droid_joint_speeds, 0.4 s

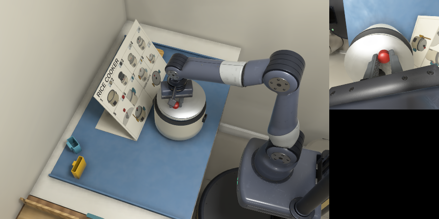R joints 10 22 87 0 71 61, 471 -74 1079, 1 -1 -100, 94 33 1, 25. Torso joints 535. Base. Camera 330 644 2199, 13 -52 -85, -97 -25 0

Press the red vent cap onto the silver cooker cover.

[0.00, 0.03, 0.03, 0.00, -0.06, 0.00, 1.00, 0.000, 0.000, 0.000, 0.000]
